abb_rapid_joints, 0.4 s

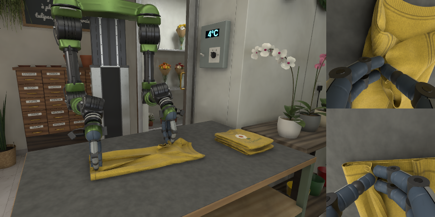R joints -13 4 98 -19 -45 -156, 616 -138 820, 33 0 -94, -94 7 -33, 0, tips 0 -16 143, 12 -1 144, -12 -3 144. L joints -9 -5 114 -13 -56 -164, 543 176 847, 25 0 -97, 97 9 25, 0, tips 0 9 145, 12 -4 147, -12 -7 147. Torso joints 605. Base. Camera 1281 -147 1166, -91 35 -22, 36 93 1
T_ROB_R: MoveAbsJ [-12.5,3.5,98.3,-18.9,-45.2,-156.5], vmax, fine, tool0;
T_ROB_R: g_MoveTo 0.0;
T_ROB_R: Set_thumb [0.0,-15.8,143.0];
T_ROB_R: Set_index [11.5,-1.2,144.2];
T_ROB_R: Set_middle [-11.5,-2.5,144.4];
T_ROB_L: MoveAbsJ [-8.8,-4.9,113.9,-12.8,-56.0,-163.8], vmax, fine, tool0;
T_ROB_L: g_MoveTo 0.0;
T_ROB_L: Set_thumb [0.0,8.5,145.2];
T_ROB_L: Set_index [11.5,-3.9,146.6];
T_ROB_L: Set_middle [-11.5,-6.6,147.3];
Set_torso [605.0];
Set_base [0.0,0.0,0.0];

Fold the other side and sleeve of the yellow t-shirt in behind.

T_ROB_R: MoveAbsJ [-12.2,5.1,98.8,-15.7,-52.1,-159.4], vmax, fine, tool0;
T_ROB_R: g_MoveTo 38.7;
T_ROB_R: Set_thumb [0.0,-27.8,145.0];
T_ROB_R: Set_index [11.5,28.7,146.7];
T_ROB_R: Set_middle [-11.5,27.6,146.3];
T_ROB_L: MoveAbsJ [-8.6,-3.6,113.7,-11.6,-60.1,-164.8], vmax, fine, tool0;
T_ROB_L: g_MoveTo 103.9;
T_ROB_L: Set_thumb [0.0,61.5,145.2];
T_ROB_L: Set_index [11.5,-60.3,146.4];
T_ROB_L: Set_middle [-11.5,-60.6,146.3];
